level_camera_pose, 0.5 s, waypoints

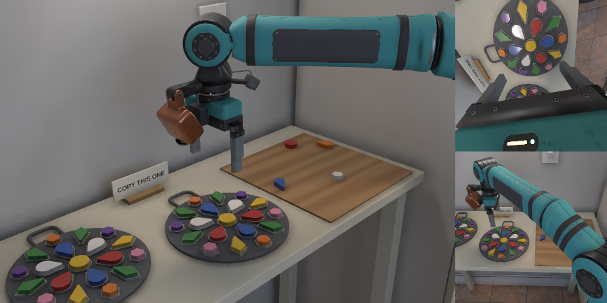R -32 426 902, 1 100 1, 68 1 -74, 110. Camera 597, -1 42 91, 100 2 0
R492606475501600501568501426110

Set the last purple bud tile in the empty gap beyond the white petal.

R491604474500600501568500426110
